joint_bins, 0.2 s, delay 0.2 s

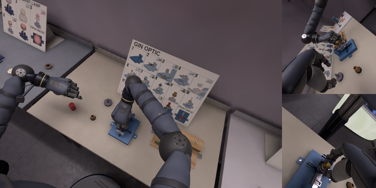R joints 77 -8 -96 51 112 -102 -127, 453 67 975, 0 0 -100, -99 -13 0, 13, tips 15 31 125, 24 59 126, 6 61 126, -10 40 66, -22 39 60. L joints -8 35 29 112 97 -87 -76, 408 325 1032, 38 -31 -87, -21 89 -41, 22, tips 15 -21 124, 15 -73 125, 7 -43 74, -10 -40 66, -22 -39 59. Torso joints 804. Camera 216 -89 1647, 53 22 -82, 53 -84 12

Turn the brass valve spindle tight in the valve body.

125 152 133 156 134 166 186 0 128 128 128 127 126 127 128 128 128 128 128 127 128 128 127 128 128 128 128 128 128 128 58 128 128 128 128 128 128 128 128 128 128 128 128 128 128 128 128
